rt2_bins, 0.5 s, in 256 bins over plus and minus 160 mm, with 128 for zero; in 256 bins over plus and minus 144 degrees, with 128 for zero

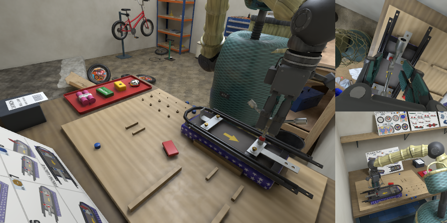R 528 328 155, 0 0 -100, 98 18 0, 54. Camera 978 428 415, -55 -62 -56, -77 64 5

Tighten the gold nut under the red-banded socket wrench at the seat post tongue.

0 128 128 144 128 128 133 132
